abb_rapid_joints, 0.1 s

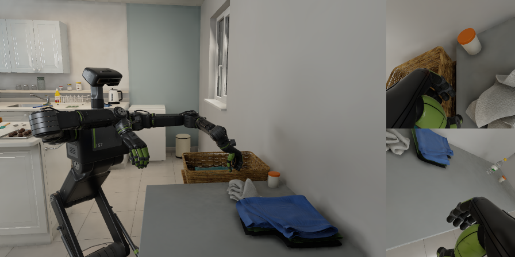R joints 109 29 -90 126 -109 89 -88, 403 -34 996, 2 0 -100, 99 11 2, 47, tips 15 16 124, 21 78 125, 4 78 125, -13 78 122, -27 80 109. L joints 94 50 -98 76 57 -91 100, 578 436 891, 0 0 -100, -30 -95 0, 34, tips 15 -23 124, 21 -71 126, 4 -72 125, -12 -72 122, -28 -74 110. Torso joints 343. Base. Camera 1294 -694 1369, -65 73 -20, 75 67 1
T_ROB_R: MoveAbsJ [109.3,28.8,-90.0,126.2,-108.8,88.6,-88.2], vmax, fine, tool0;
T_ROB_R: g_MoveTo 47.2;
T_ROB_R: Set_thumb [14.9,15.8,124.4];
T_ROB_R: Set_index [20.9,77.7,125.4];
T_ROB_R: Set_middle [3.9,78.3,125.1];
T_ROB_R: Set_ring [-12.5,78.1,121.5];
T_ROB_R: Set_little [-27.3,80.3,109.1];
T_ROB_L: MoveAbsJ [93.7,50.1,-98.4,76.4,57.2,-90.9,99.8], vmax, fine, tool0;
T_ROB_L: g_MoveTo 33.6;
T_ROB_L: Set_thumb [14.7,-22.8,124.4];
T_ROB_L: Set_index [20.8,-71.3,125.6];
T_ROB_L: Set_middle [4.3,-71.6,124.9];
T_ROB_L: Set_ring [-12.3,-71.8,121.8];
T_ROB_L: Set_little [-27.6,-73.6,109.7];
Set_torso [342.7];
Set_base [0.0,0.0,0.0];

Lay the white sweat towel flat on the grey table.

T_ROB_L: MoveAbsJ [92.9,49.8,-98.5,75.1,56.8,-90.7,100.6], vmax, fine, tool0;
T_ROB_L: g_MoveTo 33.9;
T_ROB_L: Set_thumb [14.9,-22.5,124.4];
T_ROB_L: Set_index [20.7,-70.7,124.8];
T_ROB_L: Set_middle [4.3,-71.7,124.9];
T_ROB_L: Set_ring [-12.3,-72.3,121.8];
T_ROB_L: Set_little [-27.5,-73.4,109.7];
